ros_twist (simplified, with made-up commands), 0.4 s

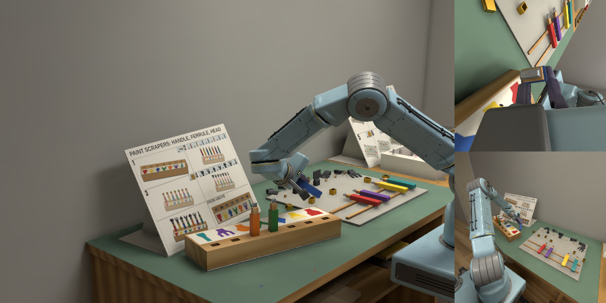R 496 193 965, -2 -82 -58, -21 -56 80, 21. Base. Camera -519 1579 1526, 66 -70 -26, -73 -69 0

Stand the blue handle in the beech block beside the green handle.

twist: {linear: {x: -0.052, y: 0.160, z: 0.030}, angular: {x: 0.48, y: -0.97, z: 0.31}}
gripper: {position: 0.000}
cmd_vel: {linear: {x: 0.000, y: 0.000}, angular: {z: 0.000}}
